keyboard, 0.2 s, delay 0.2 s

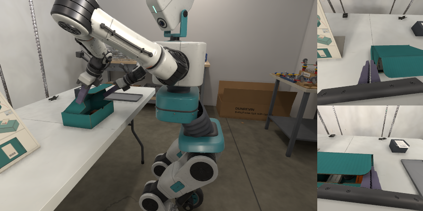R -312 301 1037, -81 56 20, 29 8 96, 2. L -360 259 789, -54 82 22, 16 -15 97, 5. Base. Camera 1157, 1 33 94, 100 -2 0

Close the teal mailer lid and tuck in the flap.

L> a10 r7 w36 i5 e4 l8 x4
